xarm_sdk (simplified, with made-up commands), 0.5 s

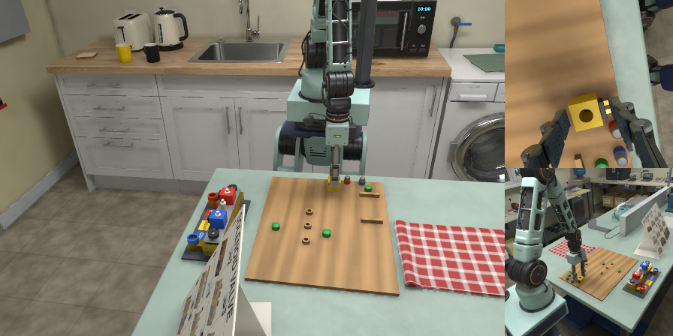R 334 82 53, 1 0 -100, -99 -11 -1, 55. Base. Camera 1386 148 709, -82 -25 -51, -26 96 -5
arm.set_servo_cartesian([333.5, 82.1, 53.1, -179.5, 0.1, -83.8])
arm.set_gripper_position(339)
base.move(0.0, 0.0, 0.0)

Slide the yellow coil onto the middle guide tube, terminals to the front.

arm.set_servo_cartesian([333.4, 82.2, 53.3, -179.5, 0.1, -83.8])
arm.set_gripper_position(31)
base.move(-0.1, -0.1, 0.0)
